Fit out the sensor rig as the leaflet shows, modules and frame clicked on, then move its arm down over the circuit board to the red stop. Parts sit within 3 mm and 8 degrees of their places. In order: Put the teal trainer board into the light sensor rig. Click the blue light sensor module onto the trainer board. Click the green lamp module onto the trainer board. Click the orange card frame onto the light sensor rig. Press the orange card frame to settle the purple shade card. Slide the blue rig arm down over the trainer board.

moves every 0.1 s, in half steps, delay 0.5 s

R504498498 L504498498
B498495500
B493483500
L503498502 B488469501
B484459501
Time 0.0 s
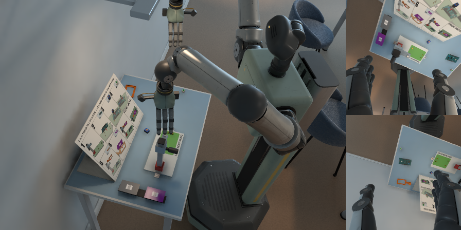C551 R515714546499600500514500401126t500425645i523574647m500574647r477574647e588639570 L507727432501600500486500599126t500576645i523426647m500426647r477426647e560643378

B483456500
B485462500
B489474500
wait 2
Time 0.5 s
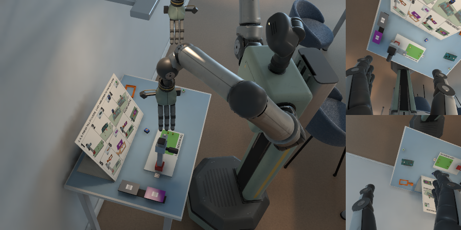C551 R517713557500600500514500401126t500425645i523574647m500574647r477574647e591639582 L510727443501600500486500599126t500576645i523426647m500426647r477426647e563643390

R499494484
R501498498
hold
hold
hold
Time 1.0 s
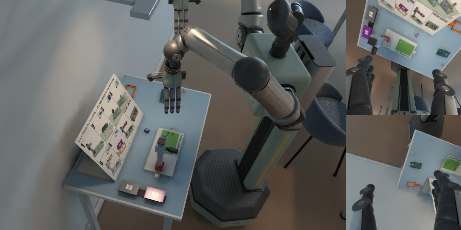C551 R521714571500600500514500401126t500425645i523574647m500574647r477574647e593638593 L513727456501600500486500599126t500576645i523426647m500426647r477426647e566643401

hold
hold
hold
hold
Lr500495498
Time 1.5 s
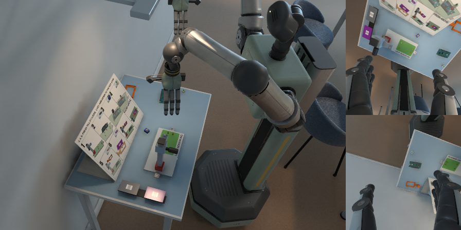C551 R521714571499600499514500401126t500425645i523574647m500574647r477574647e594639594 L513726457501600499486501599126t500576645i523426647m500426647r477426647e566643402

Lr500485492
Lr500483491
Lr500478486
Lr500484489
hold
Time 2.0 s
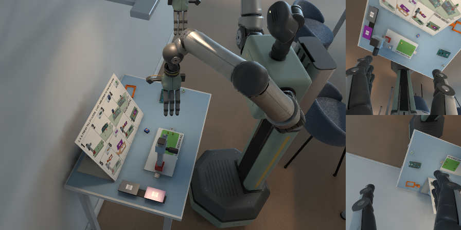C551 R520714570500600500514500401126t500425645i523574647m500574647r477574647e593639593 L513727456501600500486500599126t500576645i523426647m500426647r477423646e566643402

Lr500495496
hold
hold
R504498501
R505500506499502502500
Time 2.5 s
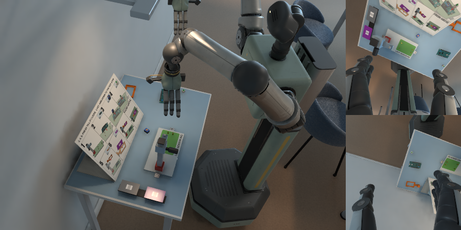C551 R520714570500600500514500401126t500425645i523574647m500574647r477574647e593639593 L513727456501600500486500599126t500576645i523426647m500426647r477398630e566643402

R506502512499504502500
R510502520499504502500
R513504527498506503500e518508513
R515508531496508505500e523514519
R517512535495508504500e523518522
R520516540495510504500e525522526
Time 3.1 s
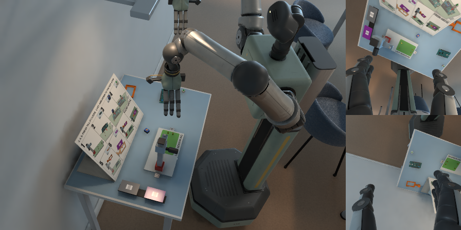C551 R521714573499600499512499401126t500425645i523574647m500574647r477574647e594640595 L513727456501600500486500599126t500576645i523426647m500426647r477397629e566643402

R521522543495510504500e527528530
R524528542492510504500e531534533
R525536541490510503500
R526542536490510503500
R525550531489508502500
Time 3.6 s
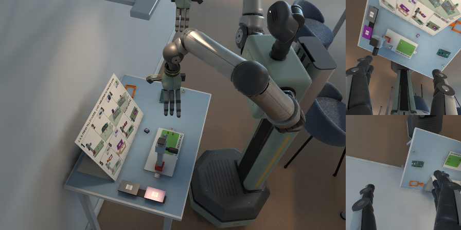C551 R524717581495600495506495400126t500425645i523574647m500574647r477574647e602644601 L513727456501600500486500599126t500576645i523426647m500426647r477397629e566643402

R522558524488504503500
R518566513486500502500e515568541
R510574500483496503500e504578542
R502584487482490504500e495586541
R494588471482484504500e480590537
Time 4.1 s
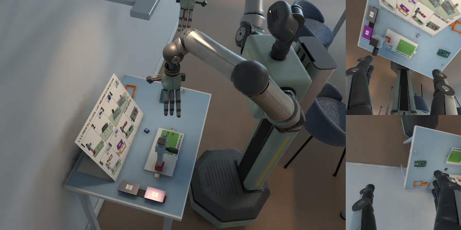C551 R530728592492599486497485401126t500425645i523574647m500574647r477574647e611657611 L513727456501600500486500599126t500576645i523426647m500426647r477397629e566643402

R486592455482478504500e465594534
R479590440484472505500e451592526
R476586425485468507500e440588518
R476578415490464507500e432582512
R476570411491462508500e423572500
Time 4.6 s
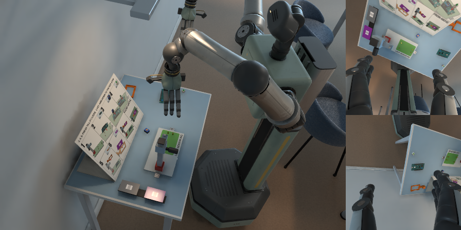C551 R531752590491594467506468406126t500425645i523574647m500574647r477574647e612679622 L513727456501600500486500599126t500576645i523426647m500426647r477397629e566643402

R477564406494460508500e416556496
R480558406498458509500
R485550409502456511500e413536480 Le499500504
R486542418503456512500e416522476
R486538421508454513500e406508468
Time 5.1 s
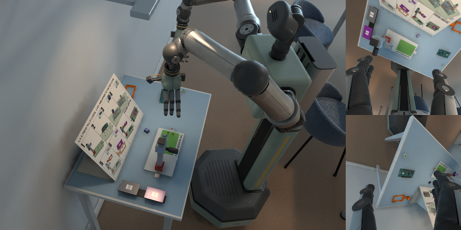C551 R524773571497589455535459416126t500425645i523574647m500574647r477574647e596701626 L513727456501600500486500599126t500576645i523426647m500426647r477397629e566643402

R490532436512456511500e413498463
R491526448513458512500e424492462
R491522461515462513500e433484463
R491518471517464515500e440474461
R490514483518466513500e444468461
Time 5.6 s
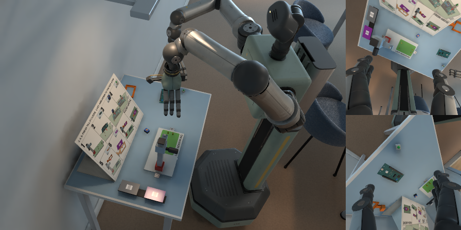C551 R519787547507590458569465437126t500425645i523574647m500574647r477574647e572709621 L513727456501600500486500599126t500576645i523426647m500426647r477397629e566642402

R487512491519468511500e447464461
R487508498519472511500e456466462
R485504504517476510500e465466470
R487500508516478509500e471466469
R486498509516482509500e474468471
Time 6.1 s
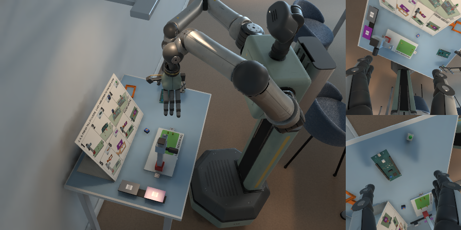C551 R516793538509597475591482463126t500425645i523574647m500574647r477574647e554704611 L513727456501600500486500599126t500576645i523426647m500426647r477397629e566642402

R487498511514486508500e479474475
R490496510512488507500e482480477
R494496508509490504500e487486483
R496496505505494504500e492486487
R499496502503498502500
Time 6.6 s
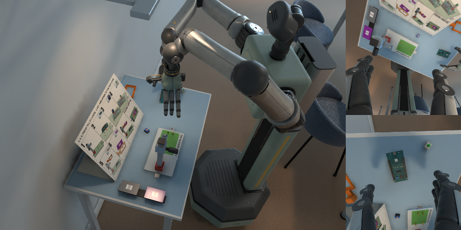C551 R511795540503600494599496484126t500425645i523574647m500574647r477574647e545695602 L513727456501600500486500599126t500576645i523426647m500426647r477397629e566642402

hold
hold
hold
hold
hold
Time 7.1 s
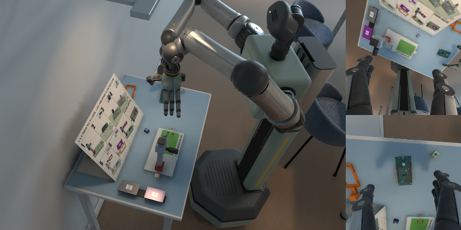C551 R509795542500600500600500490126t500425645i523574647m500574647r477574647e543690599 L513727456501600500486500599126t500576645i523426647m500426647r477397629e566642402

R504498498
hold
R504496498
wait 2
R501504498t500501500i500499500m500499500r500499500 L502482491t500499500i500501500m500501500
R502512497t500504500i500496500m500496500r500496500 L500468480500502500500t500496500i500505500m500505500
R504514498t500508500i500492500m500492500r500492500 L500470460499506502500t500492500i500508500m500508500
R504512498t500510500i500490500m500490500r500490500 L498482439499510502500t500490500i500510500m500510500
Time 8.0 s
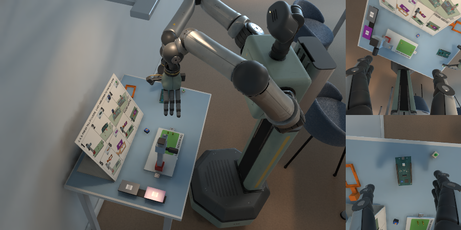C551 R509794542500600500600500490126t500425645i523574647m500574647r477574647e543690599 L513727456501600500486500599126t500576645i523426647m500426647r477397629e566642402

R502510497t500510500i500490500m500490500r500490500 L494502414497514500500t500490500i500510500m500510500
R502512497t500508499i500490499m500490499r500490499 L491522397497518500500t500491500i500510500m500510500
R502514497t500507499i500490499m500490499r500490499 L491542391497518500500t500493500i500510500m500510500
R502512497t500506500i500489500m500489500r500489500e498518503 L491556397497516500500t500494500i500511500m500511500
R504512498t500507500i500489500m500489500r500489500e498526503 L492568402497516500500t500494499i500511500m500511500
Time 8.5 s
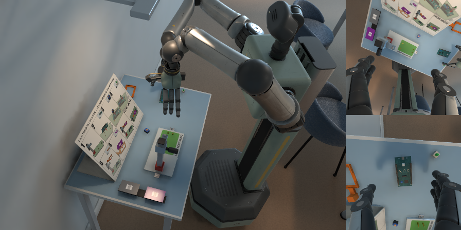C551 R509797542500600500599500490116t500432646i523565647m500565647r477565647e542692598 L512721448500600499490501600116t500568645i523435647m500435647r477397629e571640398

R504514501t500507500i500494500m500494500r500494500 L494574406497514500500t500493499i500511500m500511500e492542447
R503514500t500509500i500495500m500495500r500495500 L494582414497514500500t500492500i500511500m500511500e486554445
R504512498t500509500i500496500m500496500r500496500 L495588419497512500500t500491500i500505500m500505500e481564444
R504512498t500501500i500499500m500499500r500499500 L493592428497510500500t500491500i500504500m500504500e481568449
R503514500t500507500i500494500m500494500r500494500 L495600432499510502500t500490500e481574451
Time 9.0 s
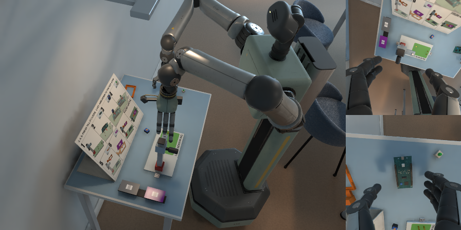C551 R509801541500600500599500490092t500442645i523551647m500551647r477551647e541696598 L509732423500600498505503600092t500558646i523449647m500449647r477397629e573645384

R501516498499502502500t500500499i500499500m500499500r500499500 L497604440499510502500t500499500i500504500m500504500e481576459
R503518500t500503499i500499500m500499500 L498606449497508500500t500488499i500513498m500513498r500503502e480582463
R504522501t500503500i500499500m500499500r500499500 L498608459497506500500t500501500i500500499m500500499r500501500e479580472
R503524500t500515499i500493500m500493500r500493500 L498610466499504502500t500498500i500497500m500497500r500499499e481582476
R501526498t500501500i500501500m500501500r500501500e495524496 L498596476t500499500i500495501m500495501e483568485
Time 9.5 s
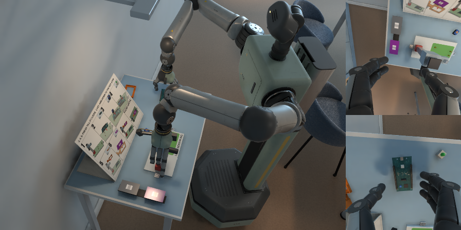C551 R510805541500600500599500490077t500450645i523544646m500544646r477544646e540698598 L506756401500600496517504598070t500547645i523460647m500460647r477397629e569663369

R503526500t500499500r500502500e497534500 L503584482499502502500t500498500i500497501m500497501e485554494
R502514501t500496500i500504500m500504500e498522499 L502556494i500499500m500499500
L501536498
R503498500 L501516498
hold
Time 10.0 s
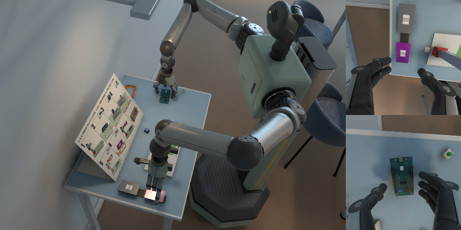C551 R510811541499600500599500489063t500458645i523539647m500539647r477539647e539702597 L505786389500600495523505597062t500542645i523463646m500463646r477398629e564684361

hold
hold
L502498501
hold
hold
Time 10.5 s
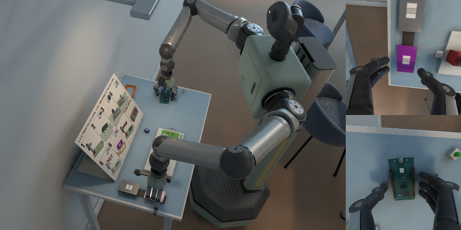C551 R510814541499600500599501489070t500456645i523543647m500543647r477542647e539705598 L504798387499600495524505597062t500541645i523461647m500461647r477397629e563689361

hold
R502498501
L504496501
hold
R502498501
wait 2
R502502501t500502500i500498500m500498500r500498500
R500504503t500505500i500495500m500495500r500495500
hold
Rt500505500i500495500m500495500r500495500
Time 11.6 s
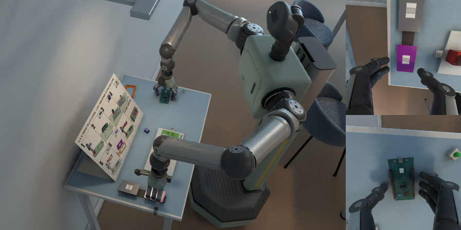C551 R510814541499600500599501489070t500456645i523543647m500543647r477542647e540705598 L505797387499600495524505597062t500541645i523461647m500461647r477397629e563689361

Rt500505500i500495500m500495500r500495500
Rt500505500i500495500m500495500r500495500
Rt500505500i500495500m500495500r500495500
Rt500505500i500495500m500495500r500495500
Rt500505500i500495500m500495500r500495500
R500496500t500499500i500500499m500500499r500495500
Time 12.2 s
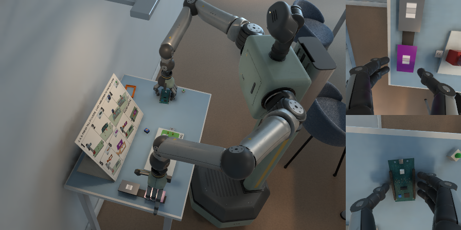C551 R510815541499600500599500489060t500460645i523538647m500538647r477538647e540705598 L505797387499600495524505597062t500541645i523461647m500461647r477397629e563689361

R502482494500500500500t500506499i500497499m500497499r500497499
R503466485t500521495i500490498m500490498r500492498 L502498501
R504454464500502500500t500534489i500484497m500484497r500486497
R507452440t500536486i500481496m500481496r500482496
R507454413500504500500t500535486i500480495m500480495r500481495
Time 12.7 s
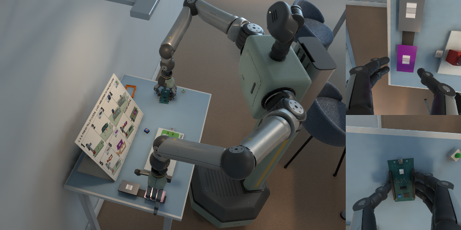C551 R510815541500600500599500489051t500464645i523532647m500533647r477533647e540705598 L505797387499600495524505597062t500541645i523461647m500461647r477397629e563689361

R509462397500506500500r500480495
R512470389501506498500t500521491i500485497m500485497r500485497e446482408
R510476388501504498500t500511497i500489498m500489498r500489498
R508482409500504500500t500482512i500508505m500508505r500508505
R506492458t500484512i500508505m500505504r500508505
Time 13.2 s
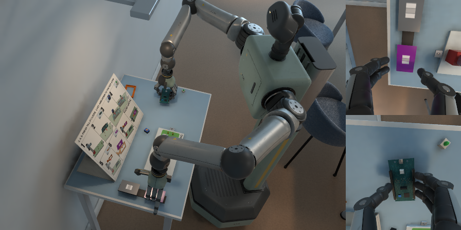C551 R510805532500600500599500488037t500473643i523528646m500528646r477528646e534701591 L505797387499600495524505597062t500541645i523461647m500461647r477397629e563689361

Rt500488510i500505505m500501503r500505505
Rr500498501
R502498501500500500500t500502501i500496500m500496500r500496500
Rt500504501i500494500m500495500r500495500
Rt500505500i500494500m500495500r500495500
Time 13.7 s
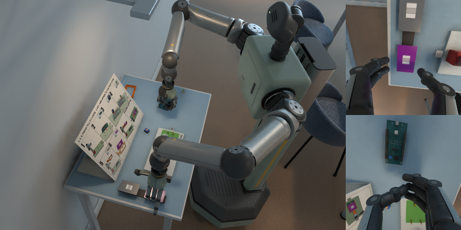C551 R512798504500600500599500483007t500491641i523514645m500516646r477515645e524698570 L505798387499600495524505597062t500541645i523461647m500461647r477397629e563689361

Rt500505500i500495500m500495500r500495500
R502500504t500498500i500501500m500499500r500499500
R501502518500504500500t500493500i500506500m500505500r500504500
R501506536500508500500t500489500i500509500m500509500r500508500
R500512554499512502500t500488500i500511500m500511500r500511500
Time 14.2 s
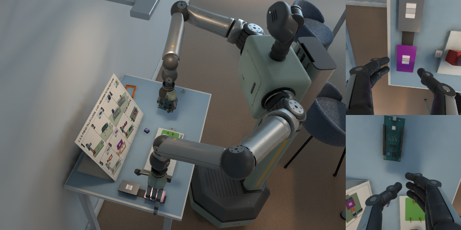C551 R512798504500600500599500483003t500490645i523510647m500511647r477511647e524698570 L505798387499600495524505597062t500541645i523461647m500461647r477397629e563689361

R499516572499516502500t500487500i500512500m500512500r500512500
R499516579500518500500t500487500i500512500m500512500r500512500
R500516577500518500500t500487500i500512500m500512500r500512500
R499514562500514500500t500488500i500512500m500512500r500512500
R501508543500510500500t500488500i500512500m500512500r500512500
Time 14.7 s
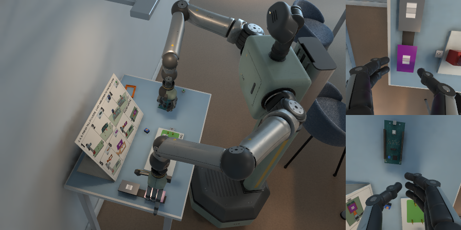C551 R512800511500600500597500478016t500483645i523516647m500516647r477516647e526699577 L505798387499600495524505597062t500541645i523461647m500461647r477397629e563689361

R501504523t500488500i500512500m500512500r500512500e509498512
Rt500490500i500509500m500509500r500509500
Rr500506500
hold
hold
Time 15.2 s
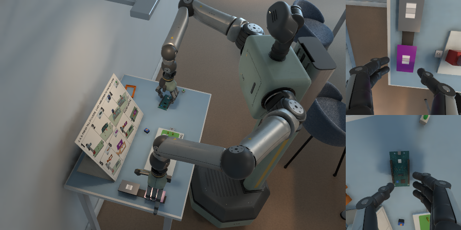C551 R512804528500600500593500465047t500467645i523532647m500532647r477532647e535702592 L505797387499600495524505597062t500541645i523461647m500461647r477397629e563689361

hold
R500512500
R500528500500502500500
R502534501
R502532501
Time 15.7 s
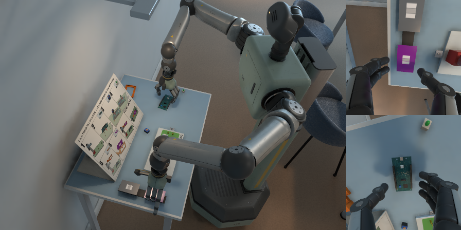C551 R512804530500600500593500464069t500456645i523542647m500542647r477543647e535702592 L505797387499600495524505597062t500541645i523461647m500461647r477397629e563689361

R502528501
R502524501
hold
R503502500
hold
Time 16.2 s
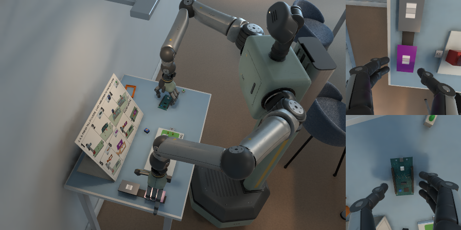C551 R511811530500600500593500463069t500456645i523542647m500543647r477543647e534705591 L505797387499600495524505597062t500541645i523461647m500461647r477397629e563689361

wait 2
R502500501t500503500i500497500m500497500r500497500
R503502500t500505500i500495500m500495500r500495500
hold
R502500501t500505500i500495500m500495500r500495500
Rt500505500i500495500m500495500r500495500
Rt500505500i500495500m500495500r500495500
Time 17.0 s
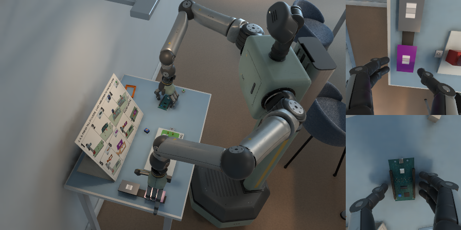C551 R511814530500600500593500463069t500456645i523542647m500542647r477543647e534707590 L505797387499600495524505597062t500541645i523461647m500461647r477397629e563689361

Rt500505500i500495500m500495500r500495500
Rt500505500i500495500m500495500r500495500
Rt500505500i500494500m500495500r500495500
R503496500t500500499i500499500m500500499r500495500
R502482494r500495500
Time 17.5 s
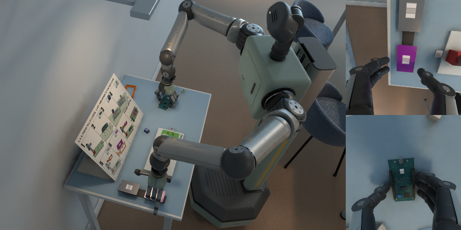C551 R511815530500600500593500463055t500463645i523535647m500535647r477537647e534707590 L505797387499600495524505597062t500541645i523461647m500461647r477397629e563689361

R502464484t500508498i500496499m500496499r500497499
R504452464500498500500t500523494i500488497m500489498r500492498
R505448442500496500500t500534488i500482495m500482496r500485496e474470458
R507454416500494500500t500536486i500480494m500480495r500482495e463474433
R506460398500494500500t500535487i500480495r500481495e456480411
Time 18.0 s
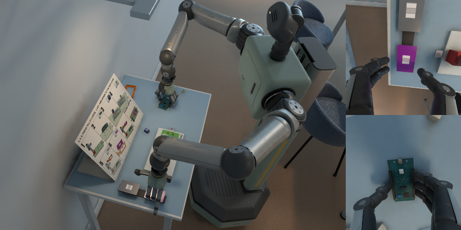C551 R511814530500600500593500463052t500463645i523532647m500533647r477532647e534707590 L505797387499600495524505597062t500541645i523461647m500461647r477397629e563689361

R509468387500494500500e457478396
R508472384500494500500e463466386
R509480387500492500500e471476384
R509486387500492500500e479490387
R510492388500494500500
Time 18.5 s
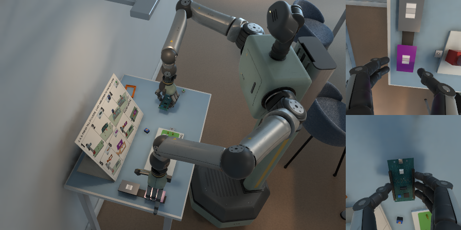C551 R512801511500600500594500466047t500467644i523531647m500531646r477532646e526700577 L505798387499600495524505597062t500541645i523461647m500461647r477397629e563689361

R509496390500494500500
R508502404500494500500
R508508422500494500500
R506516452
R502518474497498500500
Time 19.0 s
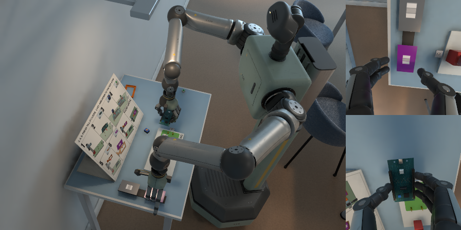C551 R514796479501600501596500472047t500467644i523531647m500531646r477532646e519695546 L505798387499600495524505597062t500541645i523461647m500461647r477397629e563689361

R502512491
hold
hold
hold
hold
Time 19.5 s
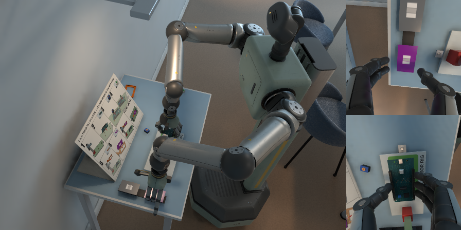C551 R515799461501600501597499476047t500467644i523531647m500531646r477532646e519699527 L505798387499600495524505597062t500541645i523461647m500461647r477397629e563689361

R503508502
R504518505498502499500
R504522505497502498500
R502520504497502498500
R503518502
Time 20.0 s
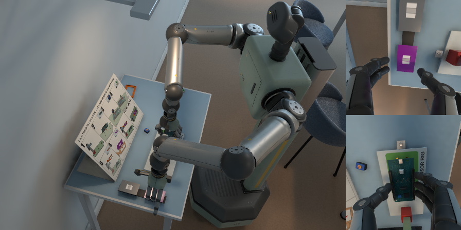C551 R515800460501600500597499477047t500467644i523531647m500531646r477532646e519699527 L505798387499600495524505597062t500541645i523461647m500461647r477397629e563689361

R502516501
R502508501
hold
hold
hold
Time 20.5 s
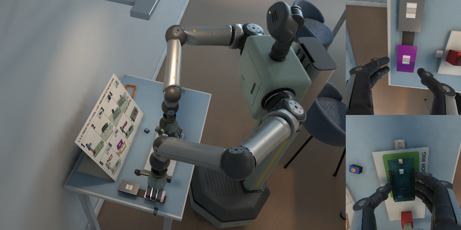C551 R516806461502600499597497475047t500467644i523531647m500531646r477532646e518704528 L505798387499600495524505597062t500541645i523461647m500461647r477397629e563689361

hold
R503502502
R503508502
R503510502
R502508501
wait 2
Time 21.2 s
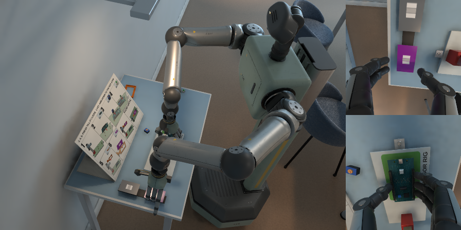C551 R516808461502600499597497475047t500467644i523531647m500531646r477532646e518705528 L505798387499600495524505597062t500541645i523461647m500461647r477397629e563689361

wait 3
Rt500530491i500492499m500482496r500487499
Rt500512501i500503502m500497502r500507503
Rt500489507i500535502m500519505r500535502
R503502502t500464503i500560489m500536501r500560488
Rt500458499i500557484m500534499r500555484
Rt500467495i500538481m500523496r500537482
